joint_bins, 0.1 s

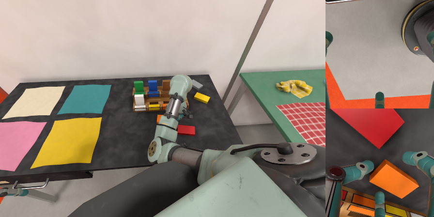R joints 38 -15 42 100 36 -161 -43, 470 -313 836, 2 5 -100, 39 92 5, 67, tips 0 -19 147, 41 23 147, -51 29 149. L joints 95 74 -107 122 -123 94 -71, 378 380 951, 0 0 -100, 0 -100 0, 142, tips 0 82 147, 71 -41 147, -71 -41 147. Torso joints 417. Base. Head -28 49. Camera 94 -35 1450, 58 -32 -75, -48 -88 0

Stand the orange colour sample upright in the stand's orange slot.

128 128 128 128 128 128 128 112 128 128 128 128 128 128 128 128 128 128 128 128 128 128 128 128 255 128 128 128 128 128 128 128 128 128 128 128 128 128 128 128
